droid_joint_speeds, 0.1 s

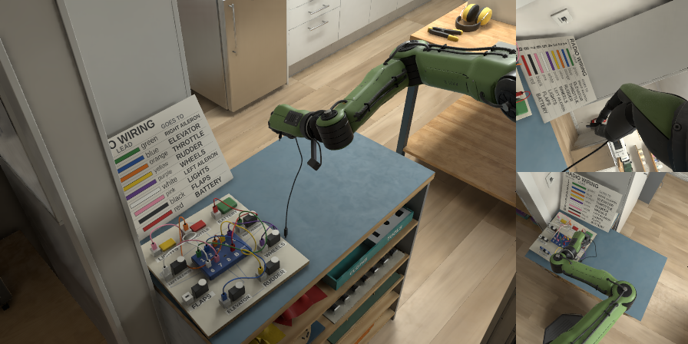R joints -16 73 117 -98 64, 373 -582 1212, -21 -64 -74, 67 -64 38, 0, tips 15 39 124, 19 55 125, 6 45 63, -10 43 56. Torso joints 932. Base. Camera 785 322 1941, -27 -71 -66, -92 39 -4

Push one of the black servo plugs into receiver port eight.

[0.15, -0.26, -0.31, -0.37, -0.03, 1.00, -0.001, -0.020, 0.010, -0.005, 0.019, 0.003, 0.000, 0.000, 0.000, 0.000, 0.000, 0.000, 0.000, 0.000, 0.000, 0.00]
